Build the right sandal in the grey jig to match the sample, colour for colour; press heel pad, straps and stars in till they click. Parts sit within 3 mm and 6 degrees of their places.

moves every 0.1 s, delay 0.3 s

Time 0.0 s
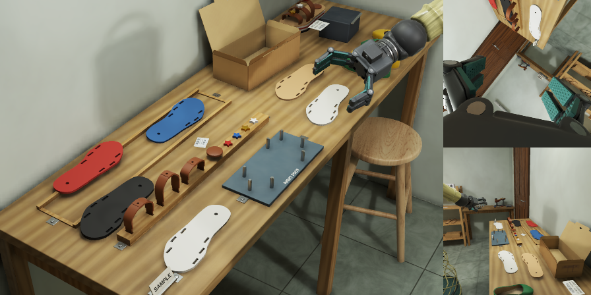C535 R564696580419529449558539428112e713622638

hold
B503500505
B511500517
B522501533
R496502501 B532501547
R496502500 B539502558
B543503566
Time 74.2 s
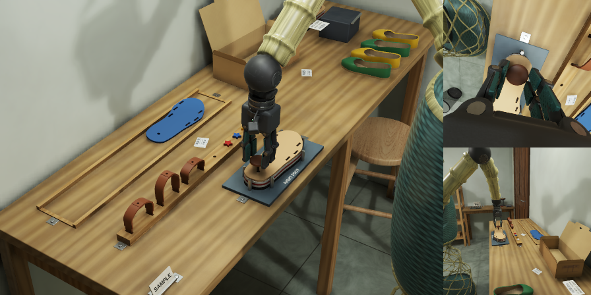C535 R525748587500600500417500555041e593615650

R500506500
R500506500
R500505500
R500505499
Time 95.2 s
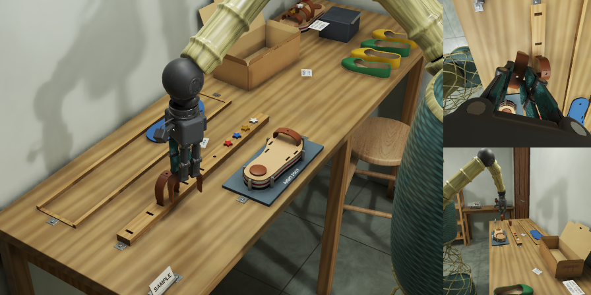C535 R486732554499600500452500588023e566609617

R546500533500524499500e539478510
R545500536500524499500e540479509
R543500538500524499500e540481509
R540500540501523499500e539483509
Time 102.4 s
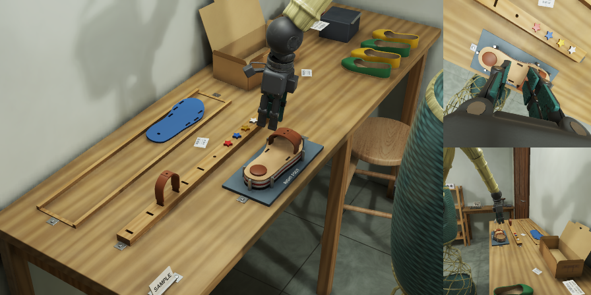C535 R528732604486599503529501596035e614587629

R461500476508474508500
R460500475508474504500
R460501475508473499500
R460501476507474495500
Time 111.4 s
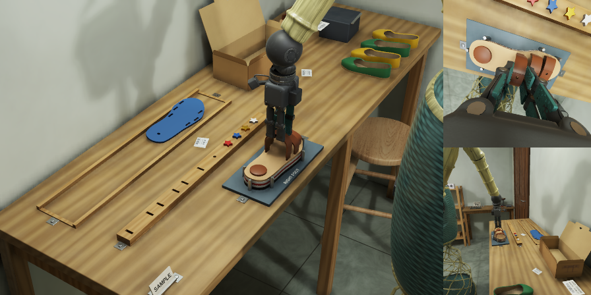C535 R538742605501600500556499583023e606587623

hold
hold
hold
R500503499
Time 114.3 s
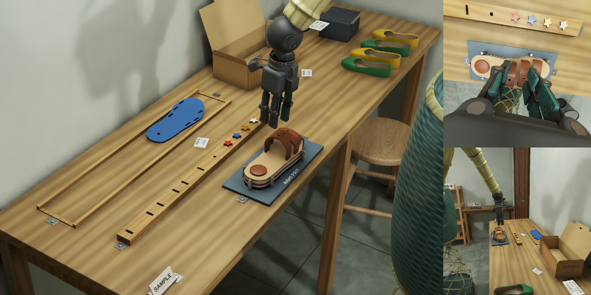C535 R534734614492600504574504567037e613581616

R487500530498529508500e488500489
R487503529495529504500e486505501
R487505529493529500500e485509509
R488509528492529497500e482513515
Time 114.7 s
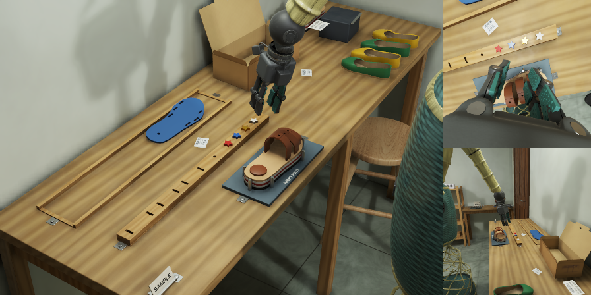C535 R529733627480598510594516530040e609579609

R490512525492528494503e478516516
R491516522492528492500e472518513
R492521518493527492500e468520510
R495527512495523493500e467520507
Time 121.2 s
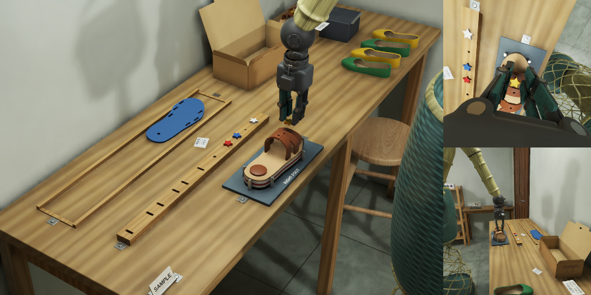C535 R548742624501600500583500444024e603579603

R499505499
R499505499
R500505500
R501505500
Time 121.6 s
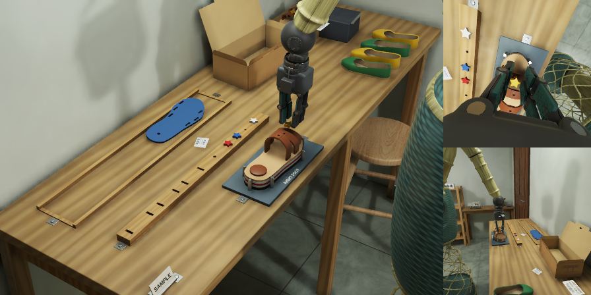C535 R548744624500600500583500445024e601580604

R500505500
R500504499
R500503500
R500502500
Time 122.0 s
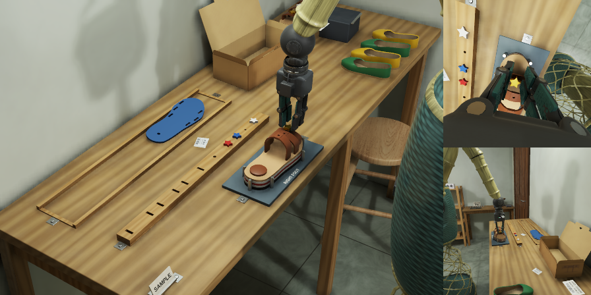C535 R548746624500600500583500445024e599581605

hold
hold
hold
hold
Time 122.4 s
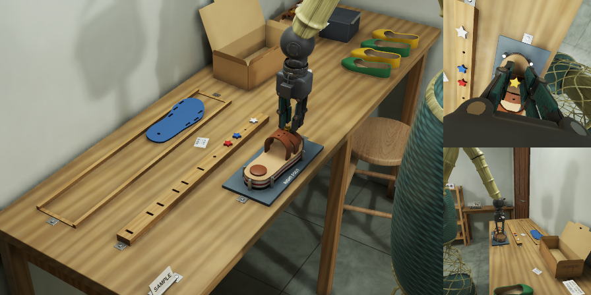C535 R548747624500600500583500445024e599582605

R500501499500500500510
R500501499500500500509
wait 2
R500497500
R500492500
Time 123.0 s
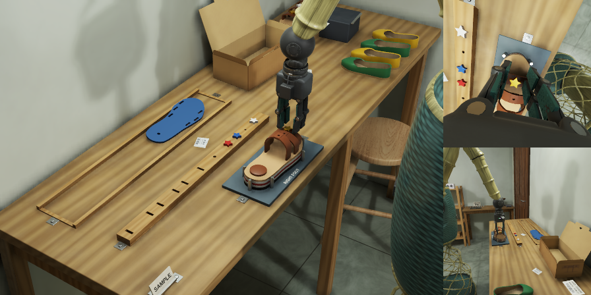C535 R548747624500600500583500445033e598582605

R500491500
hold
R500499500
R500500500
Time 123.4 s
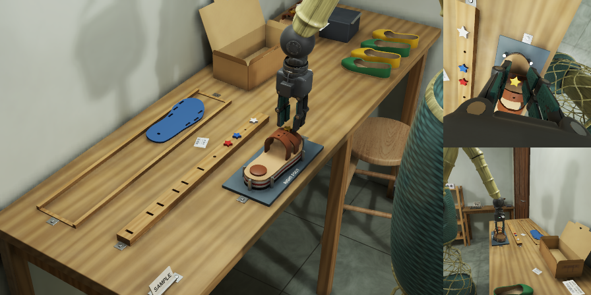C535 R548745624500600500583500445033e600581604

hold
R500499499500500500467
hold
hold
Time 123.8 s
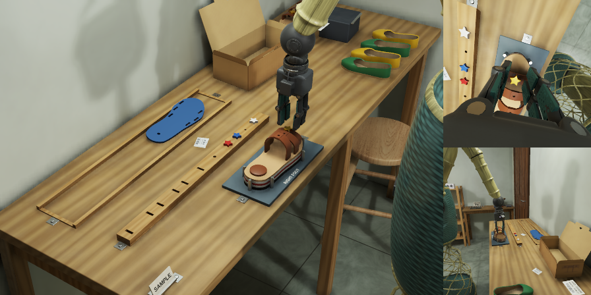C535 R548745624500600500583500445033e601580604

R500500500
hold
hold
R500502500
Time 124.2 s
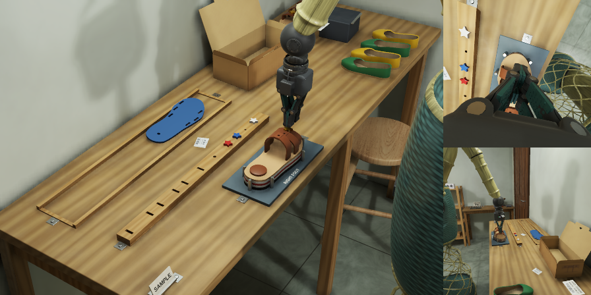C535 R548745624500600500583500445000e601580604

R500505500
R500507500
R500507500
R500507499
R500510499
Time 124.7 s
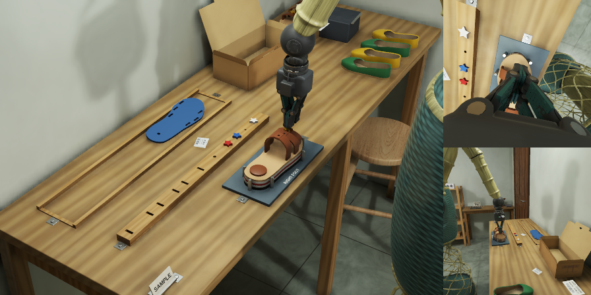C535 R548746624500600500584500445000e599581605

R500513500
R500516500
R500517499
hold
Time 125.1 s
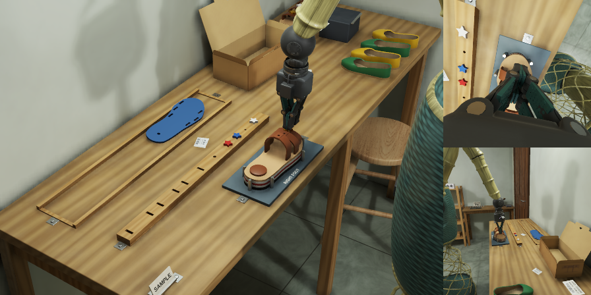C535 R548747624499600499584500445000e599582606

hold
R500509499e491504498
R500499500
R497484504501500500500
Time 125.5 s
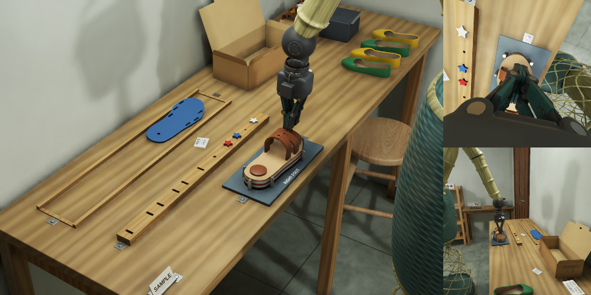C535 R548747624498600499583501445000e599582607

R493470510502500502520
R484473524506500507500
R475486537508500511540
R468497544507500509532
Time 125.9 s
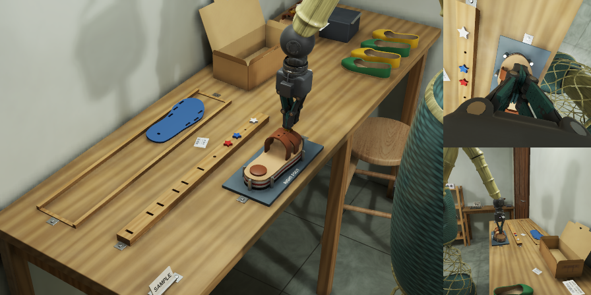C535 R547743625499600500583501445000e605579604

R469503545e488513524
R471510542498500497500e482522539
R475519538494500491500e475530545
R482528527494500490500e471532536
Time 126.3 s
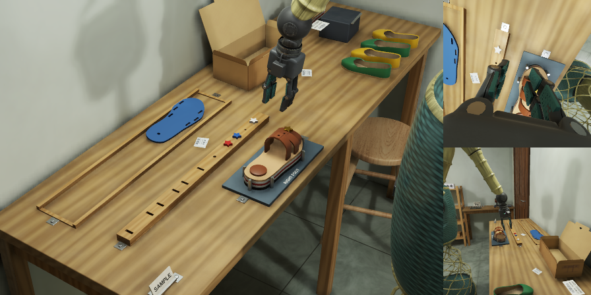C535 R536737641487599509583516446042e603581608

R490532514496500493500
R497525504498500497500
R500516500
R501510499
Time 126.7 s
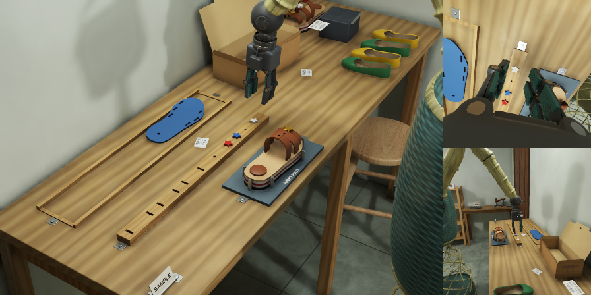C535 R527747656499600501584502445042e592594624

R500506499
hold
hold
R500500500
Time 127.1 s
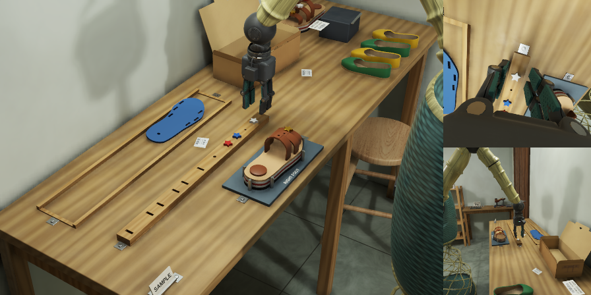C535 R527753656500600500584500445042e589597626

hold
hold
hold
hold
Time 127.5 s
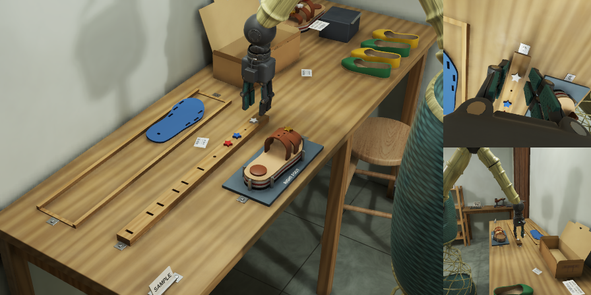C535 R527754656500600500584500445042e589597626

R501507498500500500493
R501513497
R500515497
R500512498
R500508499
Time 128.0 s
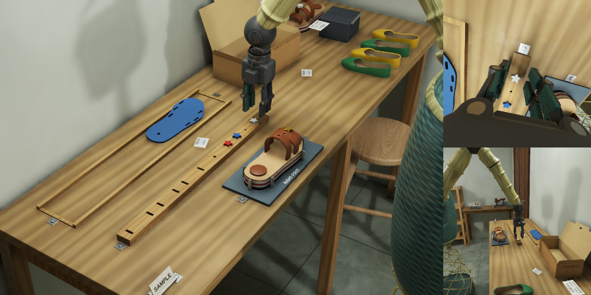C535 R527757655500600500584500445035e587599627

R501505500
R500503500
hold
hold
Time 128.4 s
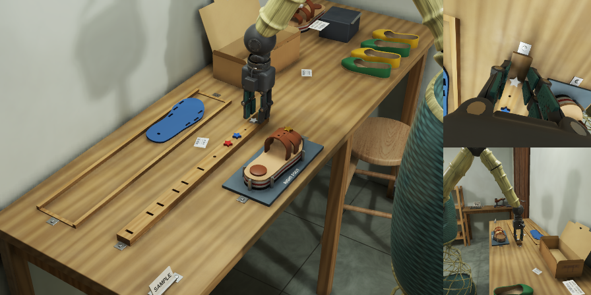C535 R527761655500600500583500445035e584601627

R500499499500500500496
hold
hold
R500500500
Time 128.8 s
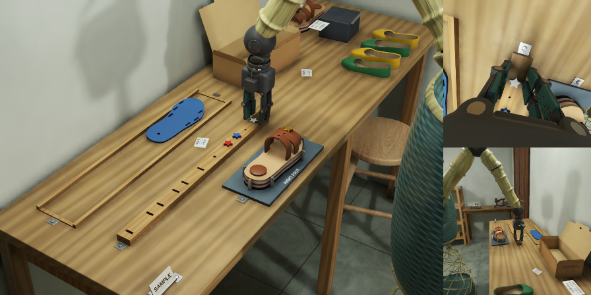C535 R527761655500600500584500445034e584601627

R500500500500500500496
hold
R500500500500500500489
hold
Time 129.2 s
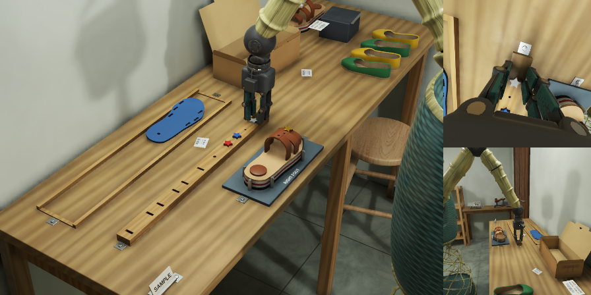C535 R527761655500600500584500445027e584601627

hold
hold
hold
hold
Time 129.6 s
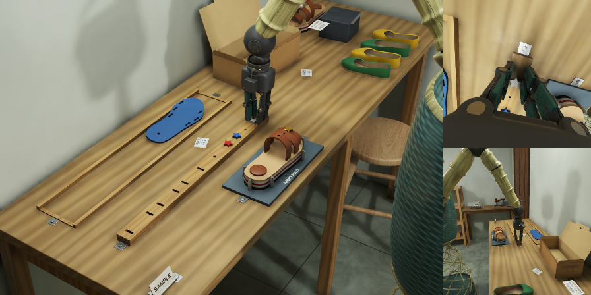C535 R527761655500600500584500445024e584601628

R500492500
R500482499
R501470498e518483492
R502461495e524478488
R505455490e528474482
R508453483e529472477
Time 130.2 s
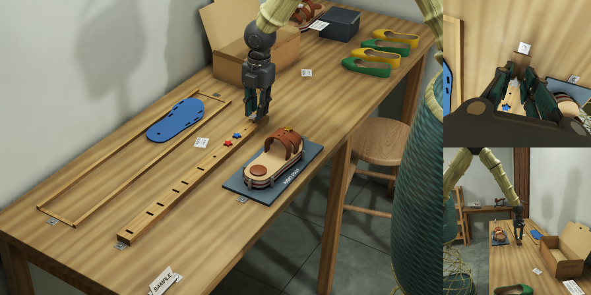C535 R527754655500600500583500445024e589597625

R512459473e528473473
R516469464e525476470
R519481458e520480470
R521491454e515483471
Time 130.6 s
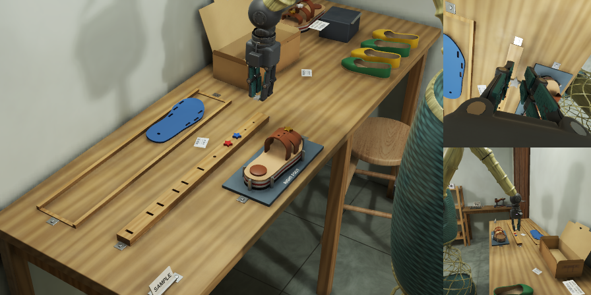C535 R530735648500600500584500445024e601585616

R522498452e511486472
R521502453e509489473
R518505460e505492479
R513508470e500496487
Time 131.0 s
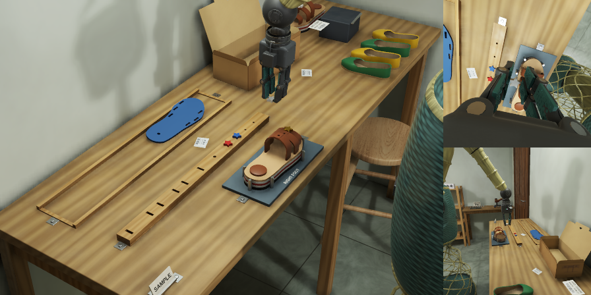C535 R539730629500600500584500445024e608577602

R506510484e495501496
R502512495e491504502
R500509500e492504505
R500506500e495503503
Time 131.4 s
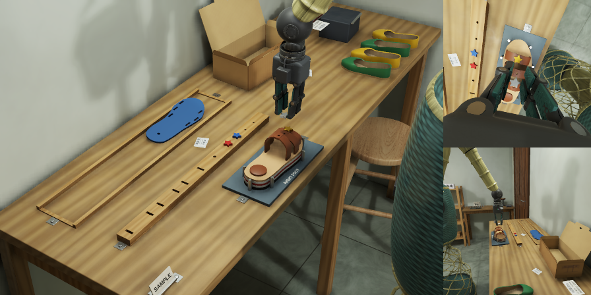C535 R545733615500600500584500445024e608575594

Re497502501
hold
hold
hold
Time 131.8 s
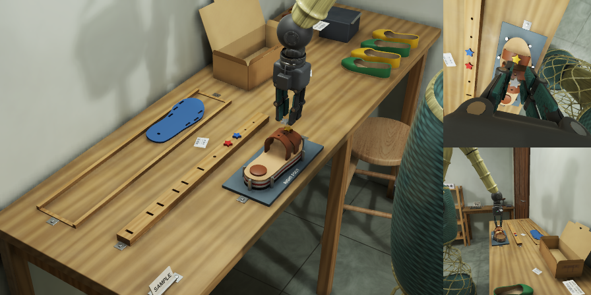C535 R545736615500600500583500445024e606576596

R500500500
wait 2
R500501500
R500503500
R500505500
R500505500
R500505500
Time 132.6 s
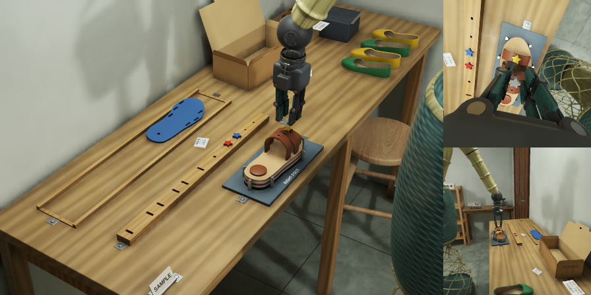C535 R545736615500600500584500445024e605576596

R500505500
R500505500
R500505500
R500505499
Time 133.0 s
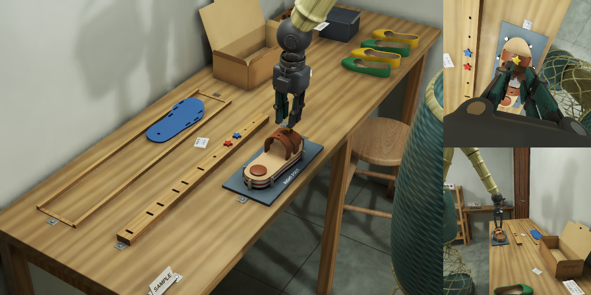C535 R545738616500600500584500445024e603577597

R500505499
R500504500
R500504500
R500505500
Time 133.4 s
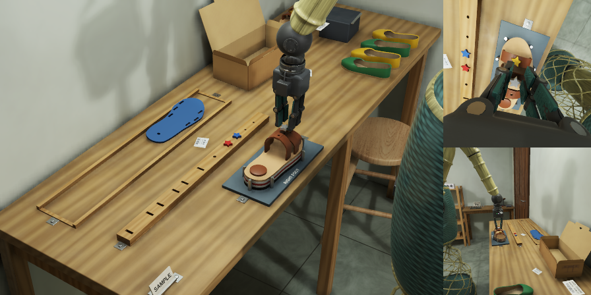C535 R545741615500600500583500445024e600578597

R500505500
R500504500
Re499501502
R500500500
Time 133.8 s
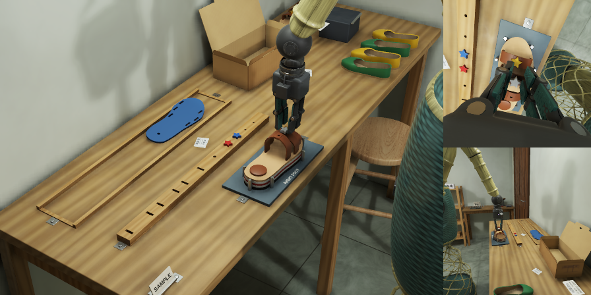C535 R545743616500600500583500445024e599579598

hold
hold
hold
hold
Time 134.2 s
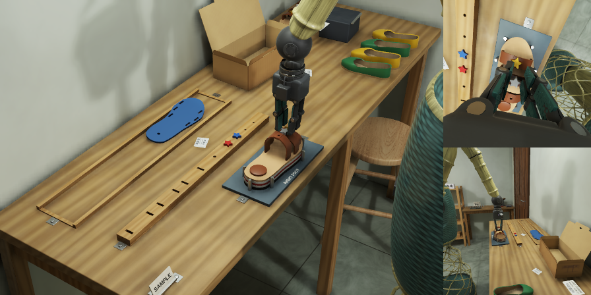C535 R545743616500600500584500445024e599579598

hold
R500500499500500500510
R500500499500501500509
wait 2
R500499500
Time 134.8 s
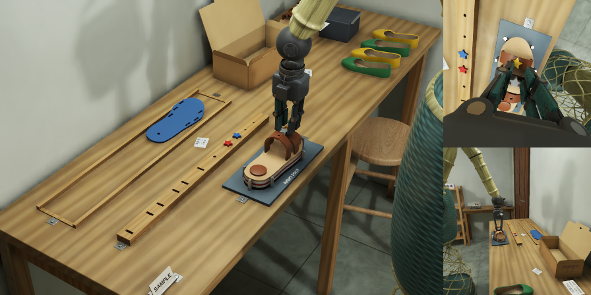C535 R545743615500600500583500445032e598579598

R500495500
R500491500
R500492499
hold
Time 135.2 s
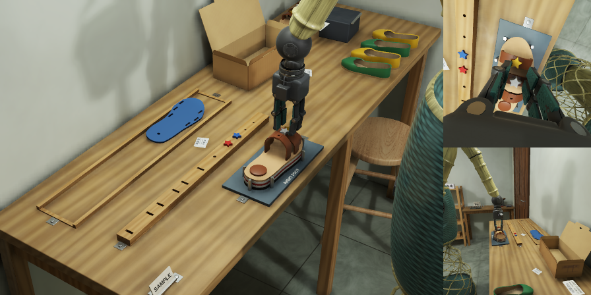C535 R545743616500600500583500444033e599579598

R500500500
hold
R500500500500500499467
hold
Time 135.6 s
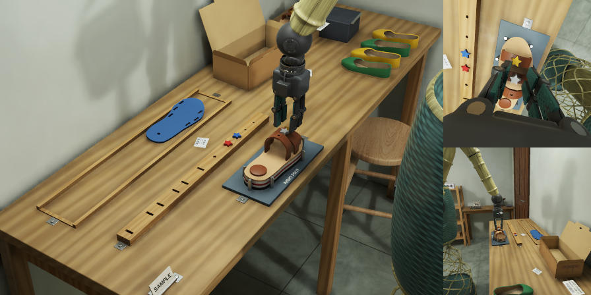C535 R545741615500600500583500444033e601578597

hold
hold
hold
R500502500
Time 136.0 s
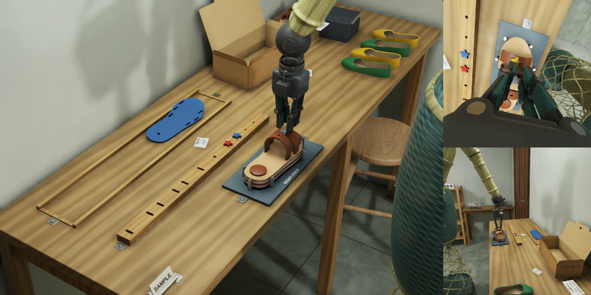C535 R545741615501600500583499444000e600578597

R500506500
R500508500
R500508499
R500508499
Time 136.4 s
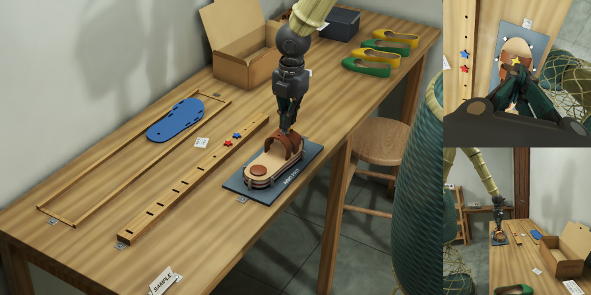C535 R545742616501600500583499444000e599579597

R501511499
R501514500
R501517500
R500517499501499499500
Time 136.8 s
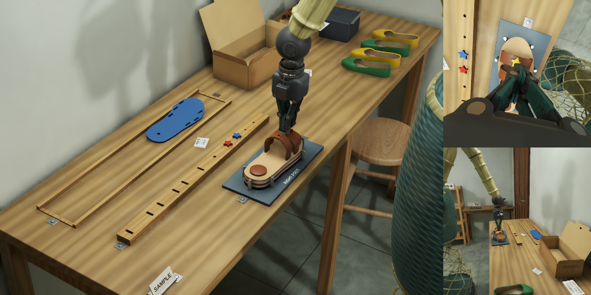C535 R545743616500600500583500444000e598579598

hold
hold
R500509499
R499499500
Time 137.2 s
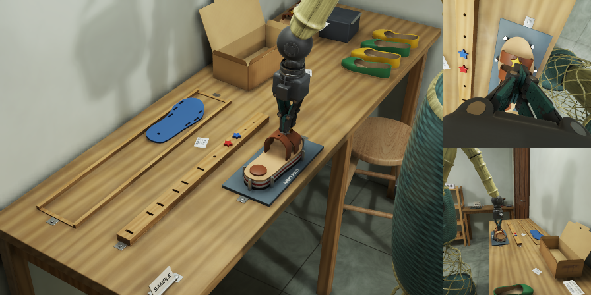C535 R545743616499600499583500445000e599580599

R494483501502500500500
R486470504502500503520
R470473509504500508500
R454487515506500512540e494501496
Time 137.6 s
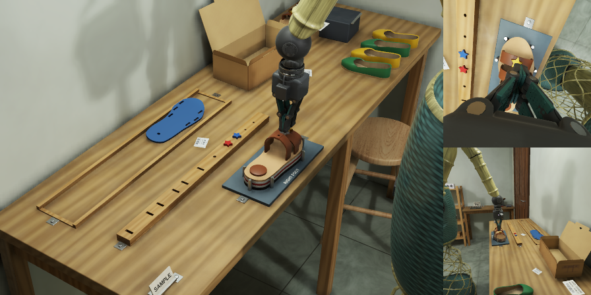C535 R544741616500600500583500445000e600578596

R446498517505500510523e480508503
R447504517502500505500
R452515515498500497500
R458527513495500490500
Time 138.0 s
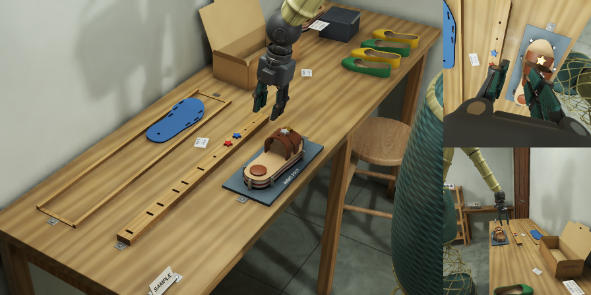C535 R526734622487599507582515445042e599578594

R471536509495500490500
R486537504496499493500
R497528500e478520513
R500518500500500499500e488512507
